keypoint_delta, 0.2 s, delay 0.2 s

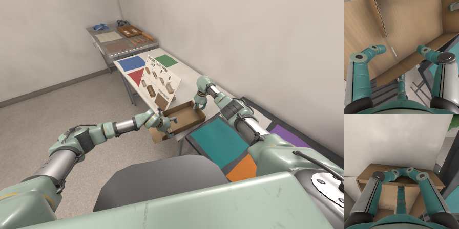R 196 658 561, 2 100 -2, 11 -2 -99, 2, tips 0 -6 145, 4 3 146, -15 7 146. L -9 638 390, 41 85 33, 67 -53 52, 78, tips 0 46 147, 40 -23 147, -42 -24 147. Base. Head -10 52. Camera 1500, 0 79 61, 100 0 0

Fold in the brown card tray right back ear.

R500504499498501529504499471t500525482i470482470m534482473 L529500529497502498503498503t500500500i500500500m505503499 B500500500
